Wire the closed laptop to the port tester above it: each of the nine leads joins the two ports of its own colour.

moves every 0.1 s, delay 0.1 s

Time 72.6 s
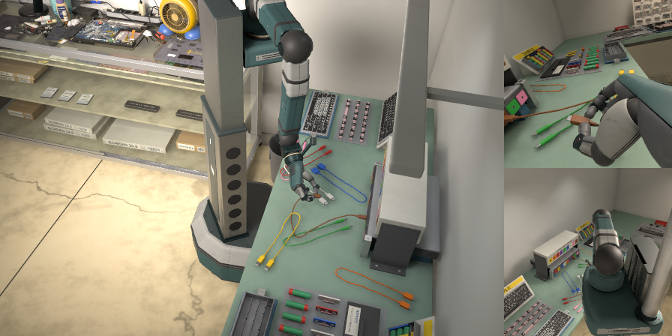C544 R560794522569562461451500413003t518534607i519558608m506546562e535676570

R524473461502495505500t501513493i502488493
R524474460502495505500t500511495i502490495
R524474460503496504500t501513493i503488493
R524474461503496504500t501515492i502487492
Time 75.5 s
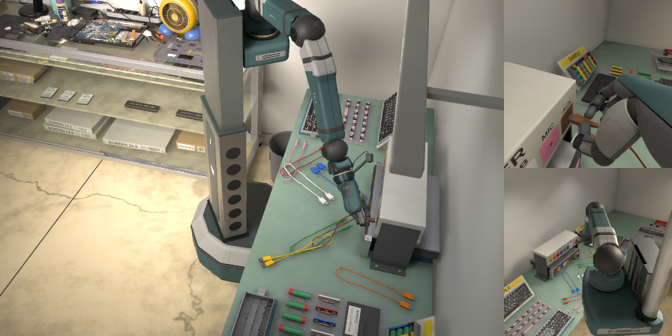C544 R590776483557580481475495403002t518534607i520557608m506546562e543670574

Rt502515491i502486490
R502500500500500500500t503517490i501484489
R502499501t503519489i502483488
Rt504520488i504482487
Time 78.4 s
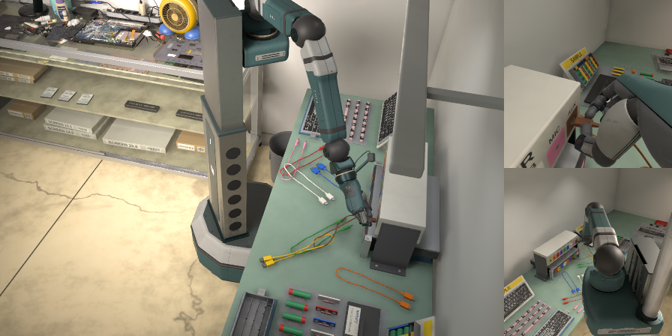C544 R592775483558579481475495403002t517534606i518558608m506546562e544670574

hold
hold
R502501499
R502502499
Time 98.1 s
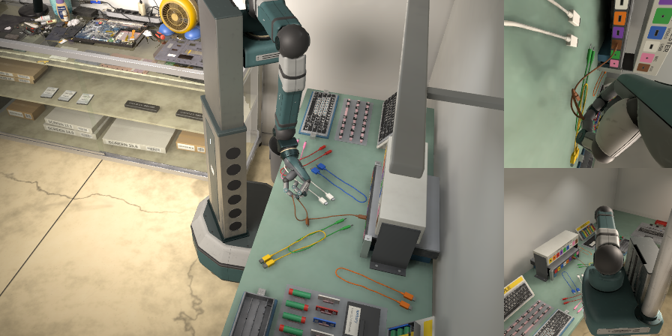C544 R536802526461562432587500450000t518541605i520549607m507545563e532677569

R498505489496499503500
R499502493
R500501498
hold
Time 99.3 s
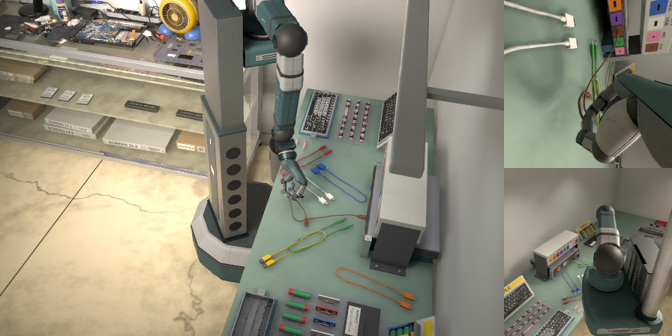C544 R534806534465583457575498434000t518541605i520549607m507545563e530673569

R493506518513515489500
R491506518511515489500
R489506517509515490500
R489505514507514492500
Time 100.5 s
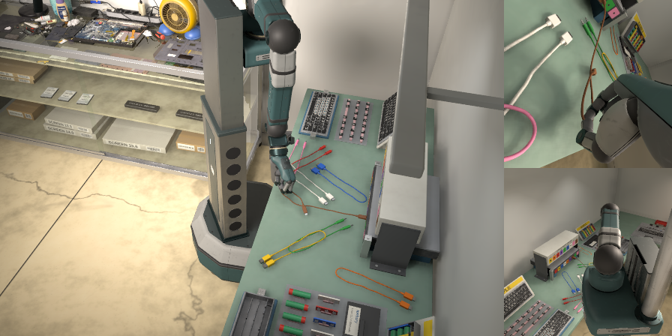C544 R528811546476596486549500413000t518541605i520549607m507545563e524671568

R487500504499500502500
R485500504498500503500
R483500504498500503500
R481500505498500504500
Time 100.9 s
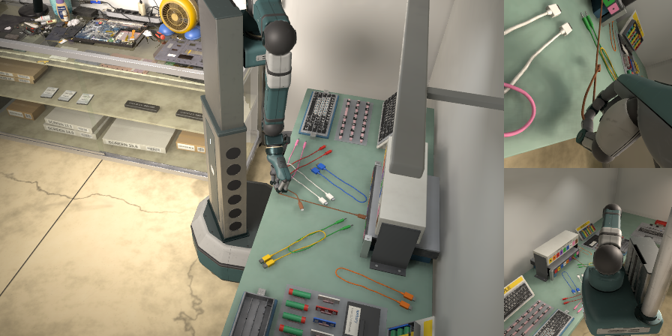C544 R522811547472595484549500413000t518541605i520549607m507545563e520672568

R482500502498500504500
R483500500498500504500
R486500499498500503500
R488500499499501502500
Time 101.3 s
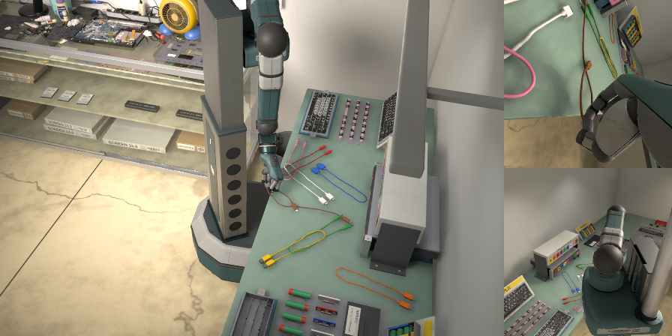C544 R515810547467593481550500413000t518541605i520549607m507545563e515673567

hold
R497500500500500501500
hold
hold
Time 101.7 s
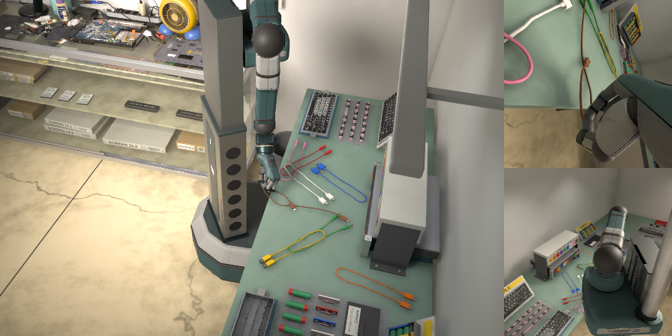C544 R513810547466592481549500413000t518541605i520549607m507545563e514673567

hold
hold
hold
R498492498499500500500
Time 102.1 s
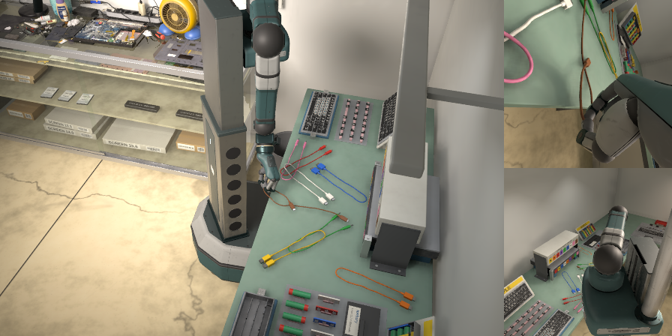C544 R513810547466592481549500413000t517541605i520549607m507545563e514673567

R496484496499500501500
R494478495499500502500
R492474495499500502500
R492472494499500502500
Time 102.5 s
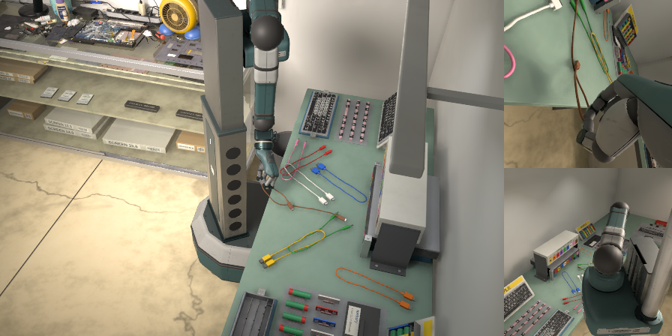C544 R511802545464591479549500413000t517541605i520549607m507545563e512665569

R493471493
R495471491500500501500
R496471490500500501500
R497471489
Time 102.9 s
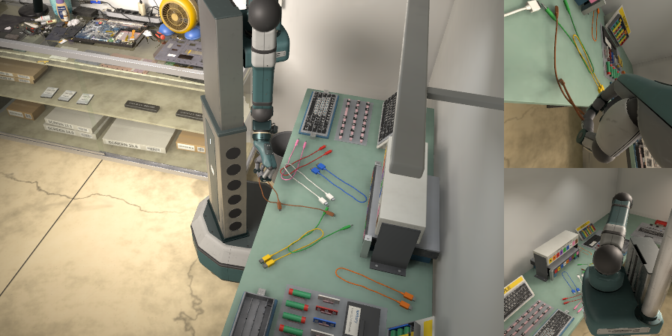C544 R508788541462590479549500413000t517541605i520549607m507545563e511652573

R498472489
R499472488
R501474486
R503482480499499501500
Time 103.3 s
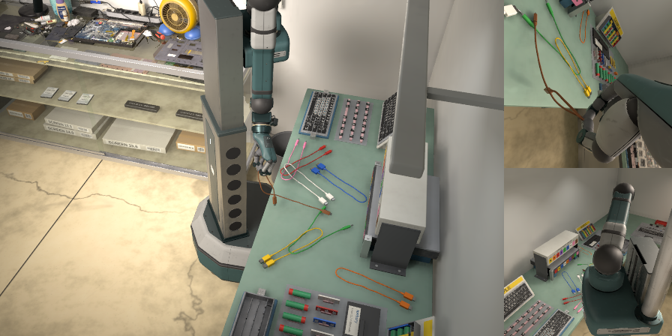C544 R508777536462590479549500413000t517541605i520549607m507545563e511640578

R505492475499498501500
R506503473499497501500
R507512474499497501500
R508517476499497501500
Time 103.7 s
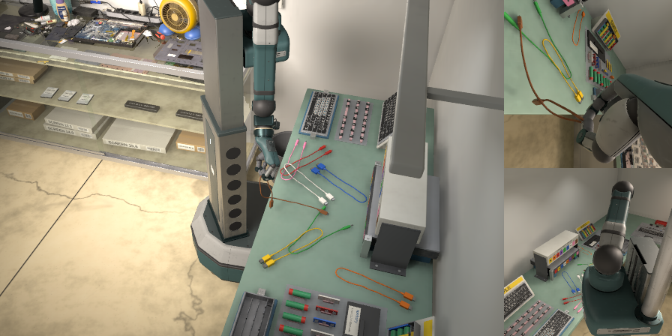C544 R511778525462589476553500415000t517541605i520549607m507545563e512642577

R508518477499497501500
R508519477499497501500
R507519478499497501500
R507520479499498501500
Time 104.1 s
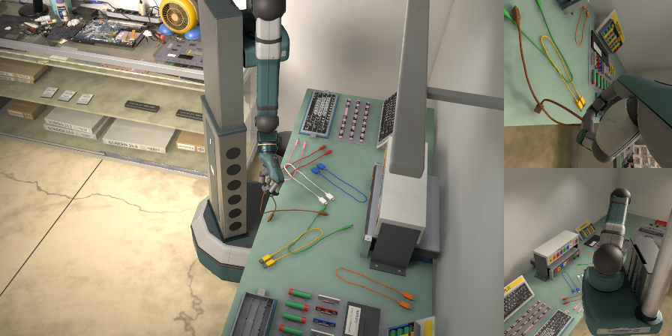C544 R514787514461588473556500417000t517541605i520549607m507545563e514652573

R506521479499498501500
R506522480
R506523481499499500500
R506523481499499500500
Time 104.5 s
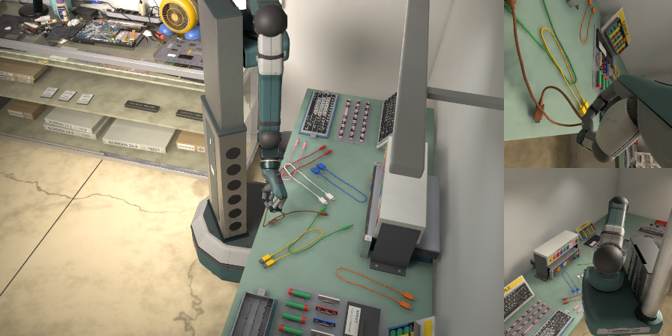C544 R516797506461588472558500419000t517541605i520549607m507545563e515663569

R505523481499498501500
R505524482
R504524484
R503521487
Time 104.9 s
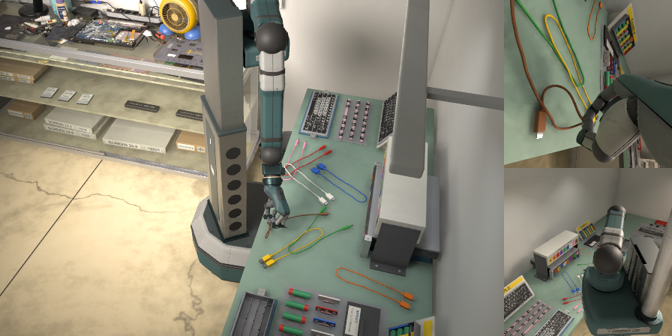C544 R518806499461587471559500420000t517541605i520549607m507545563e516676567

R503517491
R502509496
R501503499500500500500
hold
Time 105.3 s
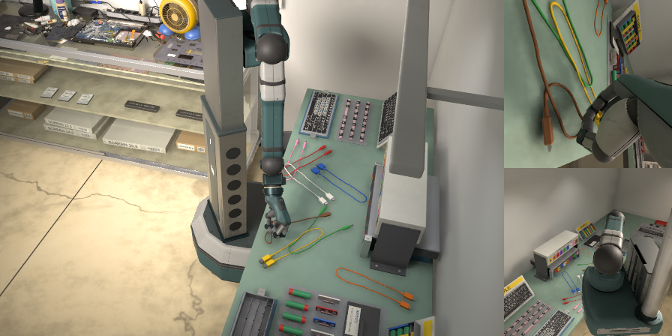C544 R518810496461587471559500420000t517541605i520549607m507545563e517681567

hold
hold
hold
hold
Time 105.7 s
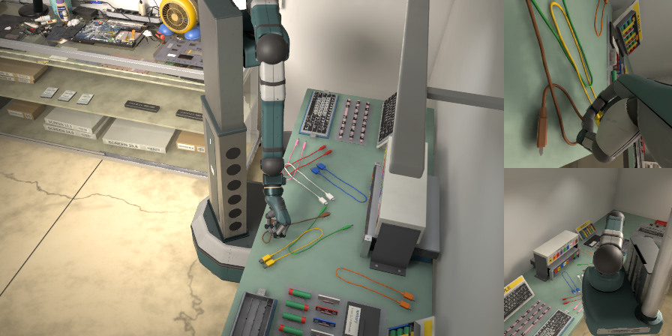C544 R519810496461587471560500420000t517541605i520549607m507545563e517681567

hold
hold
hold
hold
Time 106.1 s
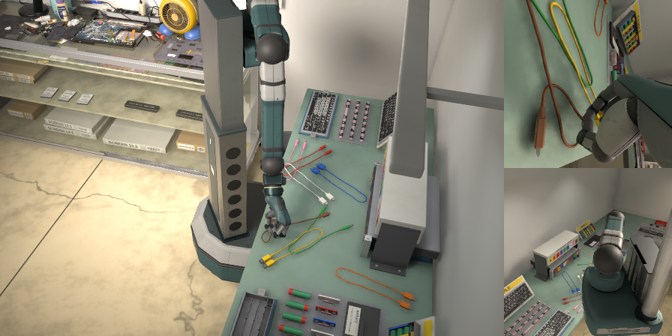C544 R519810496461587471560500420000t517541605i520549607m507545563e517681567

hold
hold
hold
hold
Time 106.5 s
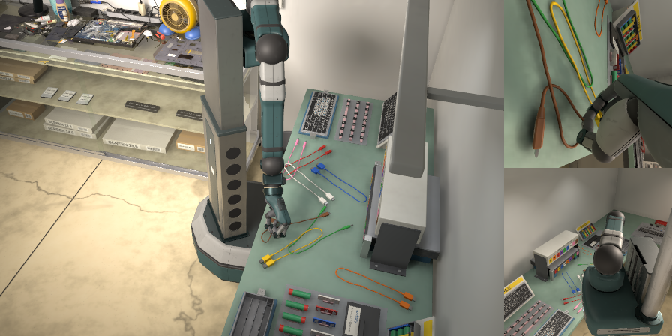C544 R519810496461587471560500420000t517541605i520549607m507545563e517681567

R504500502501500499500
R507501504501501498500
R511501505502501497500
R514501505502501497500
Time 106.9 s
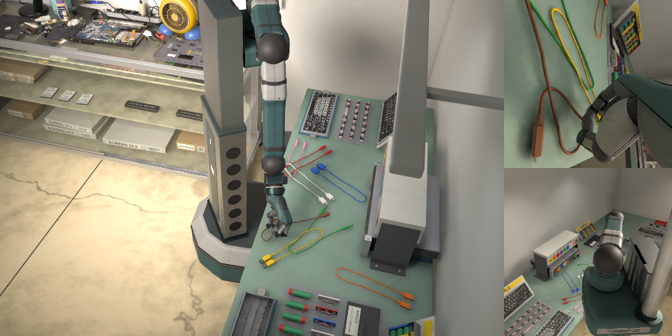C544 R521811498463589473559500419000t517541605i520549607m507545563e518681567

R515501506503501496500
R514502506503502496500
R515502506502501496500
R515502506502501497500
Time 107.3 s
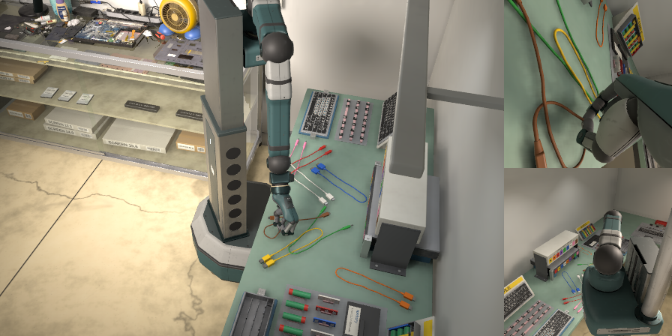C544 R528812500467592477557500418000t517541605i520549607m507545563e521680567

R515502506502500497500
R515502506502500498500
R513502506501500498500
R510501504
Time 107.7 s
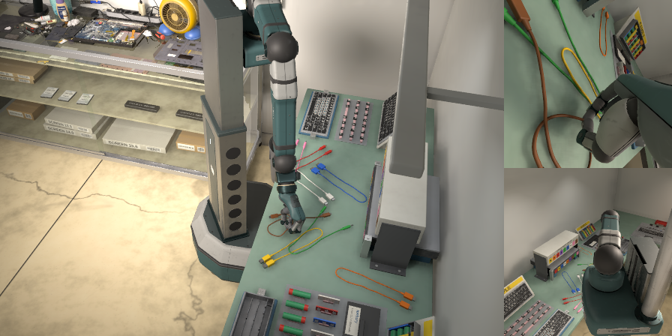C544 R534813503470593480557500418000t517541605i520549607m507545563e525680568

R505501502501500499500
R502500501
R501500500500500500500
hold
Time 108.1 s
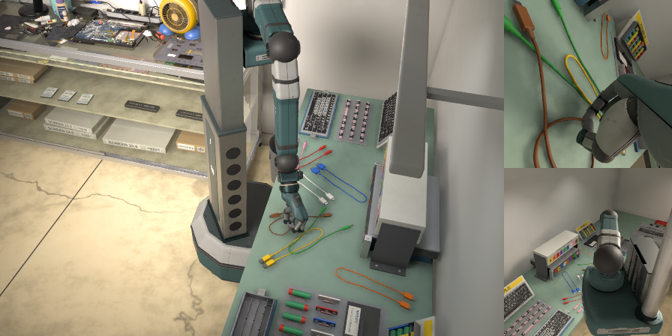C544 R535813504471594480557500418000t517541605i520549607m507545563e525680568

R500500500t504521485
Rt503514491i503488489m500500502
Rt501499498i500504497m500499505
Rt500488501i498516500m500497508
Rt500487502i497517501m500499508
Rt501486504i498515502
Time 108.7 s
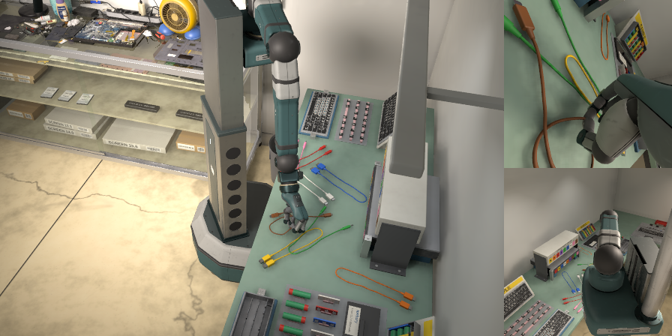C544 R535813504471594480557500418005t517532605i518562607m507543571e525680568

Rt500495501i499505501m499501504
Ri500500501
Ri500498500m500500501
hold
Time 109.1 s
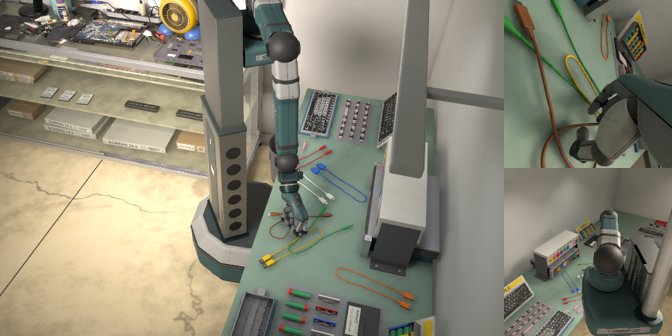C544 R535813504471594480557500418013t517527606i517567608m506544574e525680568

hold
hold
R500496500
R500491500
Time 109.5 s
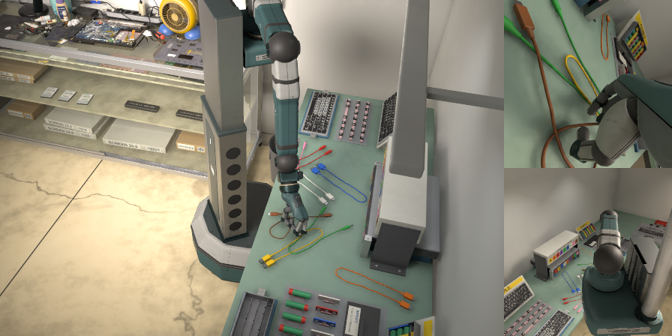C544 R535812504471594480557500418013t517527606i517566608m506543574e525680568

R500486500
R500482501
R501477503501502498500
R503474508502504496500
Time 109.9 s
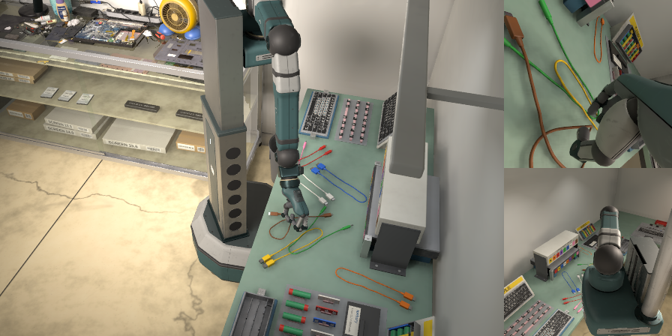C544 R535805504472594481556500417013t517527606i517566608m506543574e525672568

R508473519504510490500
R513474529506516485500
R516476534507520482500
R516478535507520482500
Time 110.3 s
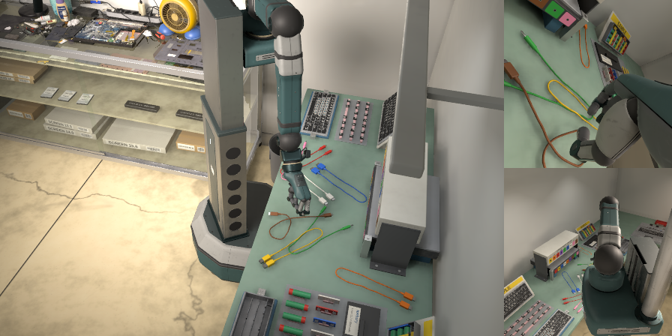C544 R541794516488599492537497407012t517527606i517566608m506543574e527658572

R514482530506518485500
R511487524505514488500
R507493513504508493500
hold
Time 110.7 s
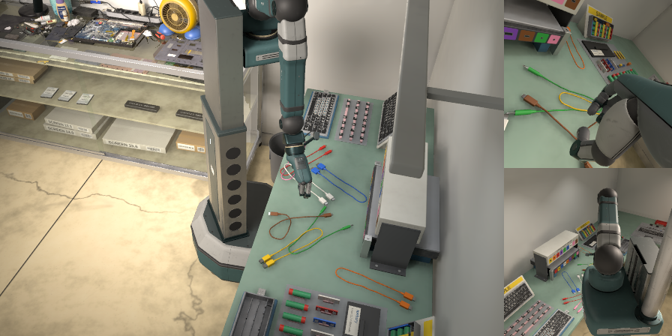C544 R546788526505600500517499401012t517527606i517566608m506543574e529650575

R501500500
hold
R502503499
R512517492500498500500
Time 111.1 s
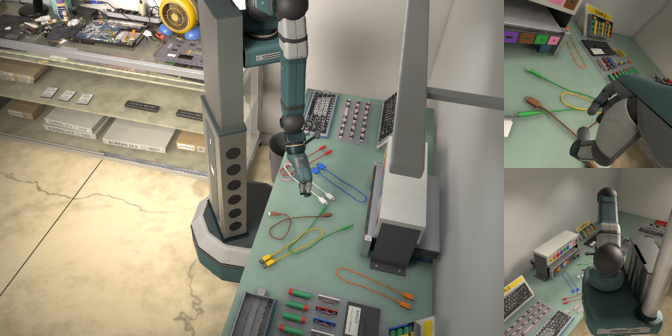C544 R546788526505600501517500401012t517527606i517566608m506543574e529651575

R522532485500497499500
R527540481500497499500
R526538482500498498500
R517524489
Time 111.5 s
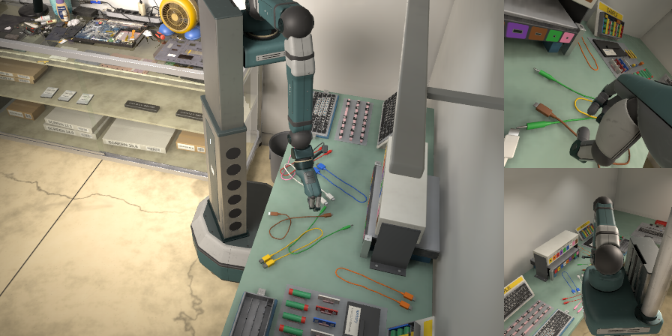C544 R556803519506600502520501402012t517527606i517566608m506543574e535667572

hold
hold
R500499500
hold
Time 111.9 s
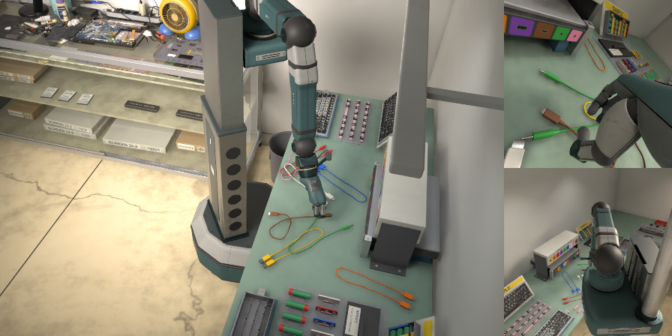C544 R558805518507600501521500402012t517527606i517566608m506543574e536670571

hold
R511507502500506494500
R520515504501511488500
R520519505501511488500
R515518503501508491500
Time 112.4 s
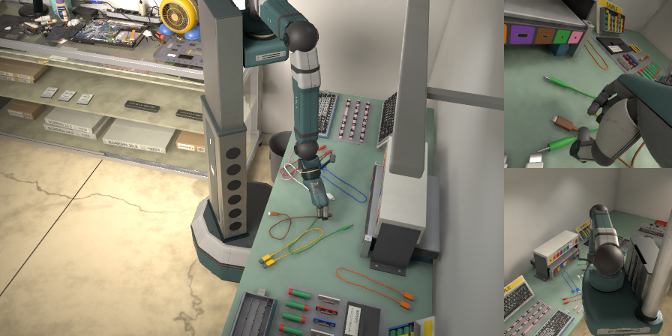C544 R565810519519598501509499400012t517527606i517566608m506543574e539675572

R507515502501504495500
R502511501
R500506500
R500505501500500500500t499500501
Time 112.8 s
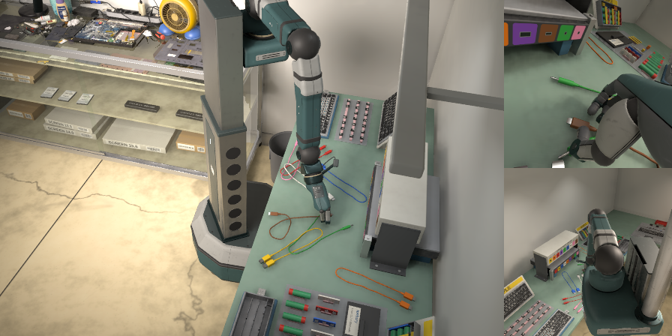C544 R567814519524597501505500400012t518528605i517566608m506543574e540680572

hold
hold
Rt498499502
Rt498498502
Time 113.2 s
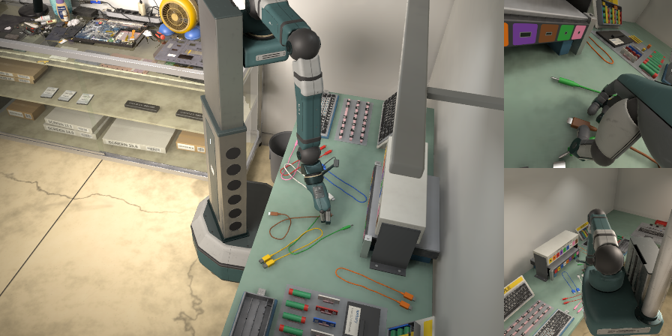C544 R567814519524597501505500400011t518529606i517566608m506543574e541680572

Rt499504501i501495500
hold
Ri501495500
Ri500495500
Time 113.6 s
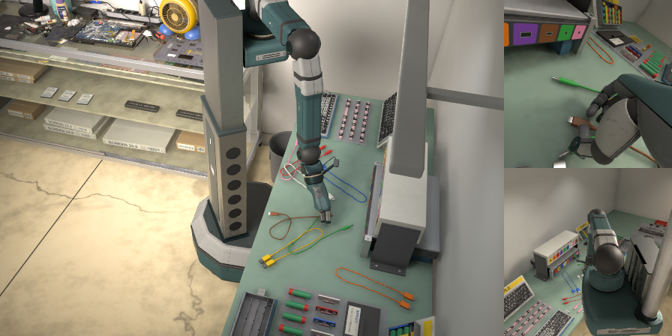C544 R567814520524597502504500400006t519531606i518562608m506543574e541680572

Rt498502500i500495500
Rt498503500i500495500
Rt498503500i500495500
Rt498500500i500499499
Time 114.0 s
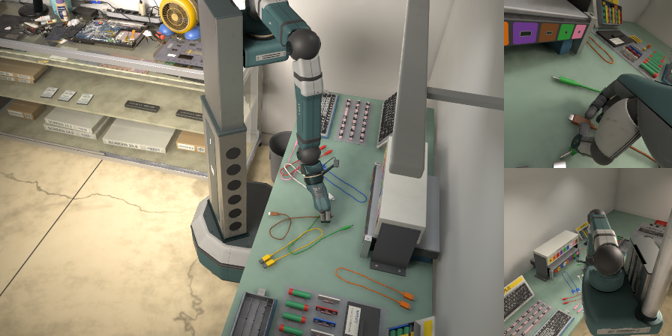C544 R567814520524597501504500400002t519533607i518557609m506543574e541680572

Rt499503498i501496497m500500498
Rt499505497i501494496m500500497
R499503501t499506497m500500497
Ri501493496m500500497
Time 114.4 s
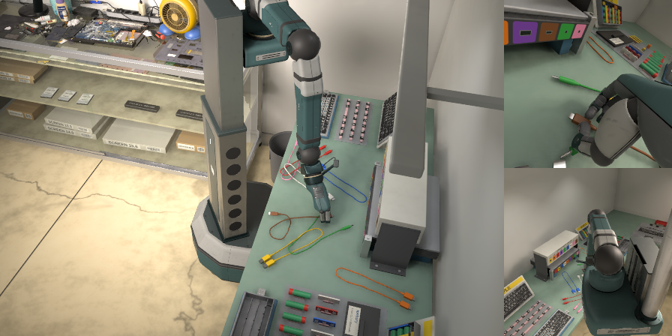C544 R567815520524597501505500400002t519534606i518558608m507544571e541680572

Rm500500497
Rm500500497
Rm500500497
hold
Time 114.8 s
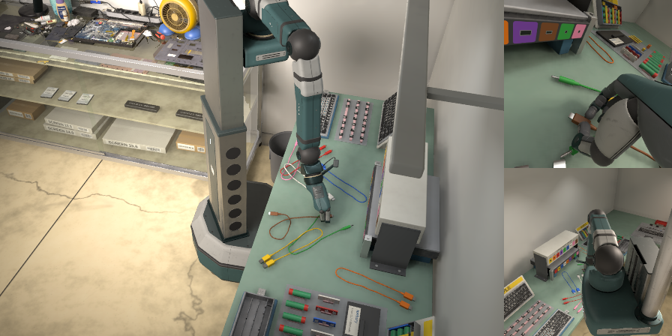C544 R567815520524597501505500400002t519534606i518558608m507544568e541680572

R499503501499504497500m500500497
R499503501499509492500
R499503501499513488500m500500497
R498504502498515486500
